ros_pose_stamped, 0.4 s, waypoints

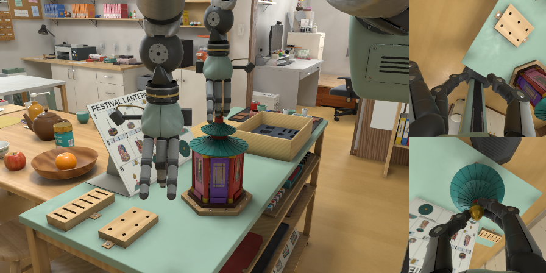R 452 -7 1077, -1 -1 -100, -50 87 0, 19, tips 0 -20 144, 23 8 146, 0 17 146, -23 77 145. L 419 300 1022, 0 1 -100, 47 -88 -1, 33, tips 0 26 144, 23 -103 129, 0 -24 147, -23 -103 129. Base. Camera 78 792 1310, 43 -84 -33, -89 -46 1
right_pose: {position: {x: 0.4523, y: -0.0066, z: 1.0766}, orientation: {x: 0.258, y: -0.966, z: 0.002, w: 0.004}}
right_gripper: {position: 0.0195}
right_thumb: {thumb_x: 0.0000, thumb_y: -0.0204, thumb_z: 0.1443}
right_index: {index_x: 0.0230, index_y: 0.0084, index_z: 0.1460}
right_middle: {middle_x: 0.0000, middle_y: 0.0168, middle_z: 0.1457}
right_ring: {ring_x: -0.0230, ring_y: 0.0774, ring_z: 0.1452}
left_pose: {position: {x: 0.4191, y: 0.2999, z: 1.0219}, orientation: {x: -0.971, y: -0.241, z: -0.002, w: 0.004}}
left_gripper: {position: 0.0331}
left_thumb: {thumb_x: 0.0000, thumb_y: 0.0263, thumb_z: 0.1445}
left_index: {index_x: 0.0230, index_y: -0.1027, index_z: 0.1291}
left_middle: {middle_x: 0.0000, middle_y: -0.0244, middle_z: 0.1467}
left_ring: {ring_x: -0.0230, ring_y: -0.1025, ring_z: 0.1293}
base: {forward: 0.0000, left: 0.0000, turn_left: 0.000}

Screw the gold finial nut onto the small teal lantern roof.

right_pose: {position: {x: 0.4528, y: -0.0102, z: 1.0732}, orientation: {x: -0.194, y: -0.981, z: 0.003, w: 0.005}}
right_gripper: {position: 0.0048}
right_thumb: {thumb_x: 0.0000, thumb_y: -0.0052, thumb_z: 0.1386}
right_index: {index_x: 0.0230, index_y: 0.0012, index_z: 0.1430}
right_middle: {middle_x: 0.0000, middle_y: 0.0051, middle_z: 0.1415}
left_pose: {position: {x: 0.4191, y: 0.3003, z: 1.0216}, orientation: {x: -0.971, y: -0.241, z: -0.002, w: 0.004}}
left_gripper: {position: 0.0333}
left_thumb: {thumb_x: 0.0000, thumb_y: 0.0262, thumb_z: 0.1445}
left_index: {index_x: 0.0230, index_y: -0.1028, index_z: 0.1294}
left_middle: {middle_x: 0.0000, middle_y: -0.0252, middle_z: 0.1460}
left_ring: {ring_x: -0.0230, ring_y: -0.1019, ring_z: 0.1288}
base: {forward: -0.0002, left: 0.0000, turn_left: 0.000}
